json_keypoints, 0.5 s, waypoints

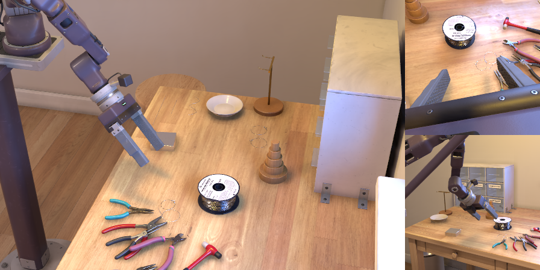R 526 -238 115, 66 -21 -72, -7 -97 22, 90. Camera 922 -1357 1006, -19 79 -58, 97 23 0
{"arm": {"points": [446.2, -212.2, 200.8, 529.9, -184.2, 102.7, 521.9, -291.2, 127.0]}}

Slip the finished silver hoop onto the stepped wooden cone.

{"arm": {"points": [473.2, -230.7, 113.5, 584.0, -215.2, 44.5, 546.7, -315.5, 45.1]}}
